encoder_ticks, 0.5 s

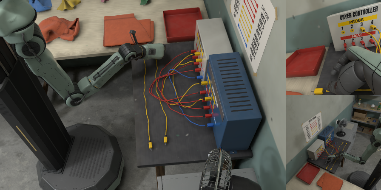R joints -36 5 115 10 -63 52, 509 414 48, -4 74 -67, 100 3 -2, 8, tips 19 37 148, 21 76 150, 8 52 89, -13 48 80. Torso joints 592. Base. Camera 713 -761 1222, -16 58 -80, 98 17 -7
1640,2103,3352,2166,1327,2637,8,19,37,148,21,76,150,8,52,89,-13,48,80,592,0,0,2048

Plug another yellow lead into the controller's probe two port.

1693,2118,3321,2336,1285,2452,8,19,37,148,21,76,151,8,51,89,-13,48,80,592,0,0,2048
